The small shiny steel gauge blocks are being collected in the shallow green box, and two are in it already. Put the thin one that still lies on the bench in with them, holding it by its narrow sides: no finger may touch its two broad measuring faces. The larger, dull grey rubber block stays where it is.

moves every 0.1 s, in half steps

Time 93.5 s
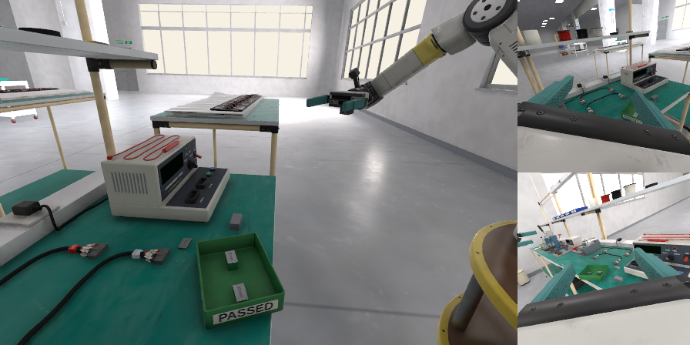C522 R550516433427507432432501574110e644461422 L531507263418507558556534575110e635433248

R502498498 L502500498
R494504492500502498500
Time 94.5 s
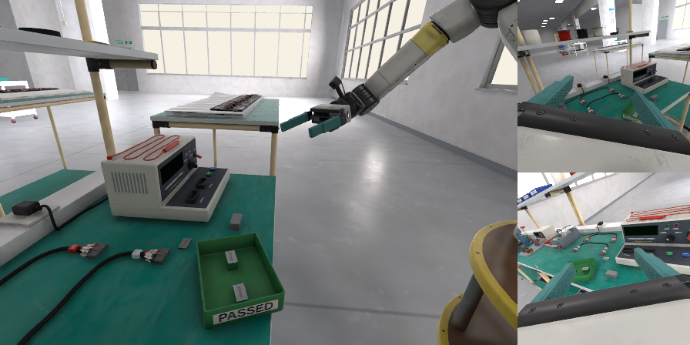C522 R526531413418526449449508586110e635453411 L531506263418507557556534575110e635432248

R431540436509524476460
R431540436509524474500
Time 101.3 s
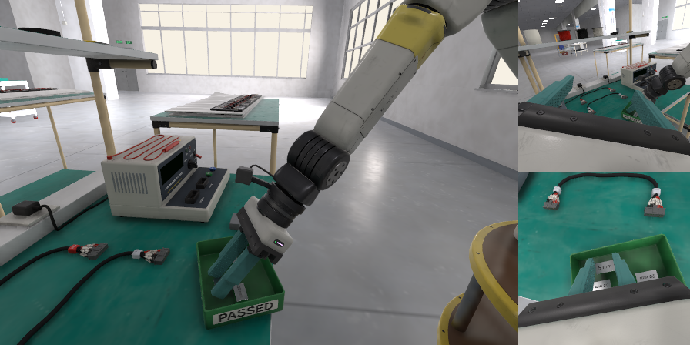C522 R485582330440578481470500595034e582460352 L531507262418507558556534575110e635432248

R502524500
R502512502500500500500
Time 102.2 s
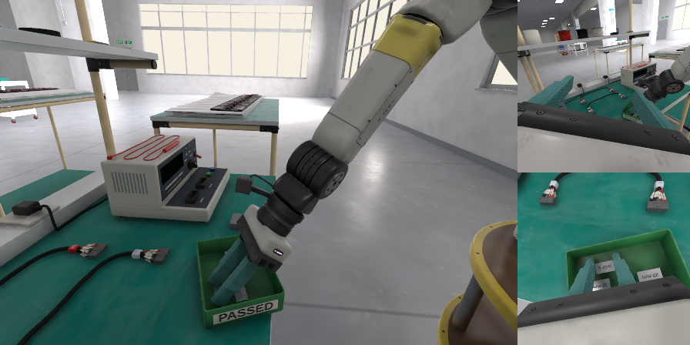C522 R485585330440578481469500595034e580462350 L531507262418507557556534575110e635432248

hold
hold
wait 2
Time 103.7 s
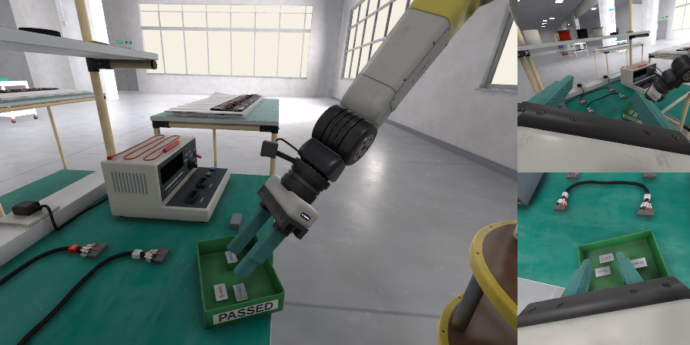C522 R496568332439576480470500595047e592451354 L531507262419507558556534575110e635432248

R567430512498500504500e575448528
R561442513500500504500
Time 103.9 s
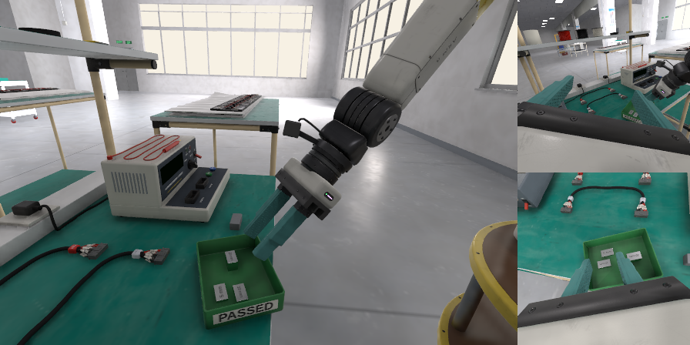C522 R503561334437575480470500595047e601445356 L531506262419507558556534575110e635432248

R548458508
R534472506
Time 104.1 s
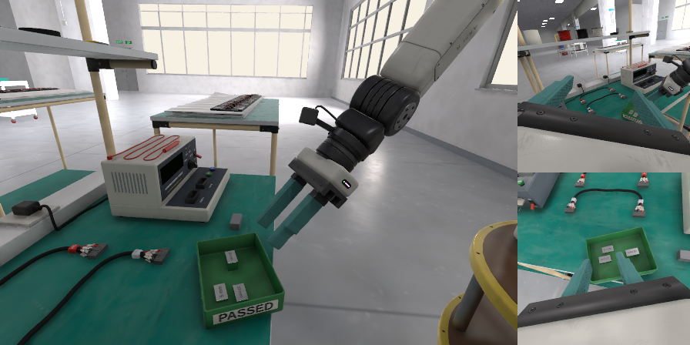C522 R507557334436575480470500595047e608441357 L531507262419507558556534575110e635432248

R518486505
hold
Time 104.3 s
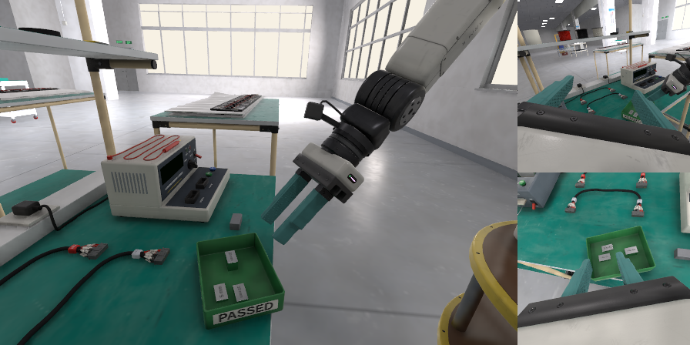C522 R509556335437575480470500595047e610439358 L531507262419507558556534575110e635433248

hold
hold
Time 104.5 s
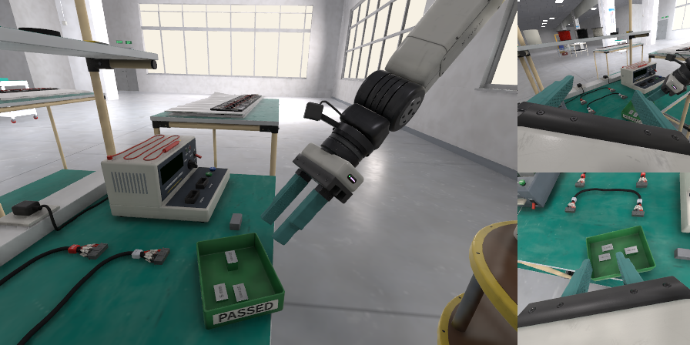C522 R509556335437575480470500595047e610439358 L531507262419507558556534575110e635432248

hold
hold
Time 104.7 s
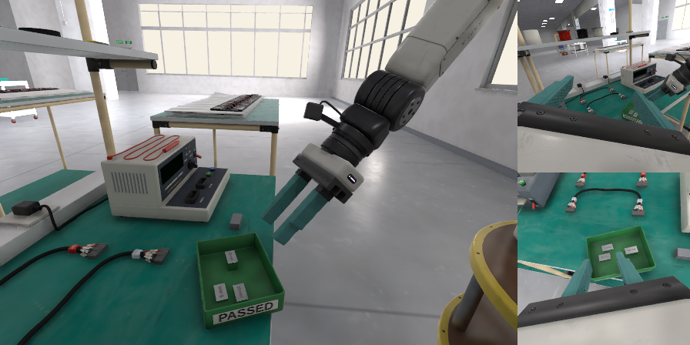C522 R509556335437575480470500595047e610440358 L531507262418507558556534575110e635432248

hold
hold
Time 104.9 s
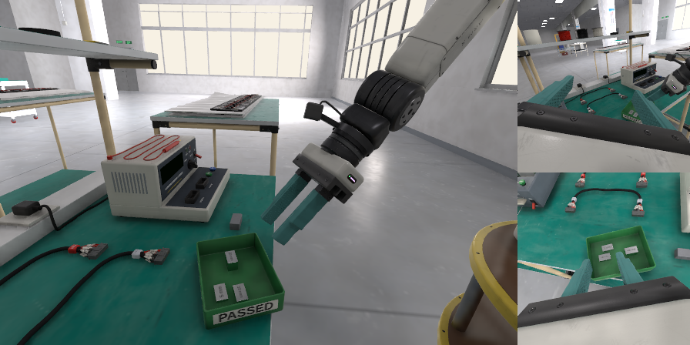C522 R509556335437575480470500595047e610440358 L531507262418507558556534575110e635432248

hold
hold
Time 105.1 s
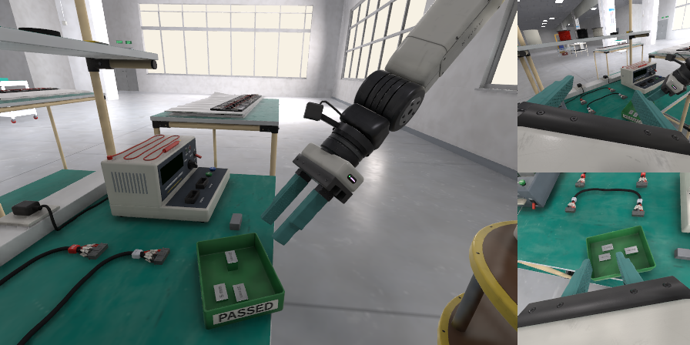C522 R509556335437575480470500595047e610440358 L531507262418507558556534575110e635432248

done
